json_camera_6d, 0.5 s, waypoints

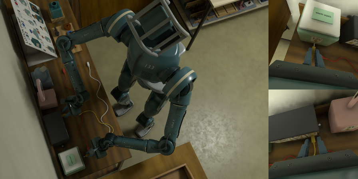R -407 141 1793, -61 49 63, -39 -87 30, 27. L -256 369 1727, -62 49 62, -40 -87 29, 11. Base. Camera 1811, 10 -37 -92
{"right": {"position": [-0.407, 0.141, 1.793], "rotation": [-0.694, 0.060, -0.717, -0.388, -0.870, 0.303], "gripper": 0.027}, "left": {"position": [-0.256, 0.369, 1.727], "rotation": [-0.676, 0.071, -0.734, -0.404, -0.868, 0.288], "gripper": 0.011}, "base": [0.000, 0.000, 0.000]}

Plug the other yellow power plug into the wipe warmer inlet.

{"right": {"position": [-0.384, 0.180, 1.727], "rotation": [-0.664, 0.116, -0.738, -0.511, -0.792, 0.335], "gripper": 0.000}, "left": {"position": [-0.256, 0.368, 1.726], "rotation": [-0.676, 0.071, -0.734, -0.404, -0.868, 0.288], "gripper": 0.000}, "base": [0.000, 0.000, 0.000]}
